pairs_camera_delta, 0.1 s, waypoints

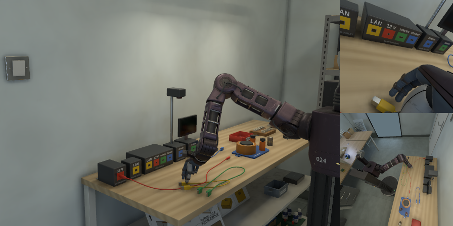R 68 276 1405, -26 95 15, -17 -20 97, 23, tips 13 21 105, 20 57 105, 5 57 106, -8 34 55, -18 33 50. Base. Camera 574, 1 -98 -20

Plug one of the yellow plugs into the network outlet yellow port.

position x=-1 y=+16 z=+3 rotation rx=+0.0 ry=-0.3 rz=-0.1 grip=+1 thumb thumb_x=+0 thumb_y=+0 thumb_z=+0 index index_x=+0 index_y=+0 index_z=+0 middle middle_x=+0 middle_y=+1 middle_z=+0 ring ring_x=+0 ring_y=+0 ring_z=+0 little little_x=+0 little_y=+0 little_z=+0 | base forward=-1 left=+0 turn_left=+0.0
